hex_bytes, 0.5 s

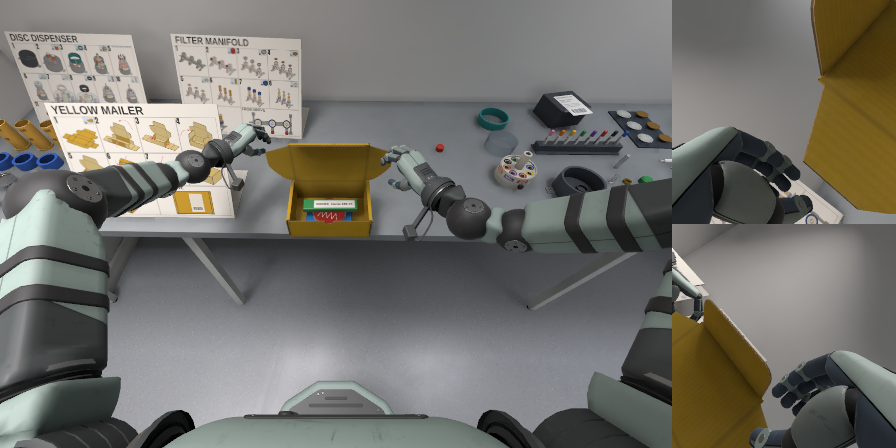R 114 437 439, -36 70 62, -34 -72 61, 31, tips 13 17 105, 18 61 105, 3 61 105, -10 62 102. L -189 497 595, 37 75 55, -42 66 -62, 14, tips 12 -26 105, 18 -52 105, 4 -53 105, -11 -52 102. Base. Head 0 55. Camera 1465, 0 82 57, 100 0 0

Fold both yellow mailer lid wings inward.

8057FE7F58008008009C0800800800800800800800800800800800800801800801800800800D3F800800800800800800800800800800800800800800800800800
